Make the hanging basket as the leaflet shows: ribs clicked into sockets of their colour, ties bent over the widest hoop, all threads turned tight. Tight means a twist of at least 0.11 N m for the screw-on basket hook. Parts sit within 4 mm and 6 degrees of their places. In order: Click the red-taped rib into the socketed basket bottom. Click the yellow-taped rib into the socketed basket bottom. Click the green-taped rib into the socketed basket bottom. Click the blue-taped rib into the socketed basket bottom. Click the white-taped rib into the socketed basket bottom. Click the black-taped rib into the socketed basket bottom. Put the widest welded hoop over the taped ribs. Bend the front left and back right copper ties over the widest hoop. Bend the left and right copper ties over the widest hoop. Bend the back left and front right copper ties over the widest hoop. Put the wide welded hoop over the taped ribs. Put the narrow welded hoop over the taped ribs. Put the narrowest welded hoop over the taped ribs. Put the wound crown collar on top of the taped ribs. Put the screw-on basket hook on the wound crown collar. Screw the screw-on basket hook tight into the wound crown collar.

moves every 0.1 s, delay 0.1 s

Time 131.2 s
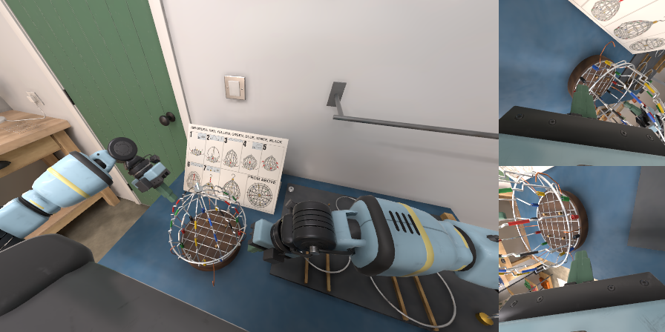C540 R500614301450584522586551498000e601564272 L440616346556580479582443500000e379581290 E518540

R474504471513487500500 L528504527487486496500
R473504471513487500500 L527505528487486496500
R473504471513487500500 L526505528487486497500
R475504472513487500500 L525504527488487497500
R479503477511490500500 L522503522490489497500
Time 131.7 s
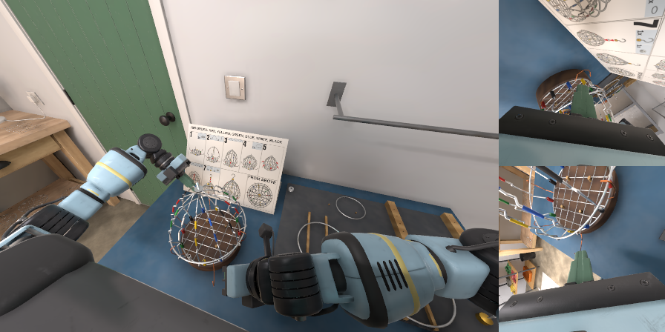C540 R486616286445578529583547531000e592571275 L454618361566571475574442535000e397586303 E518540

R484502483508493500500 L516503517492491498500
R491501491504496500500 L508502509496495499500
L503501503
hold
hold
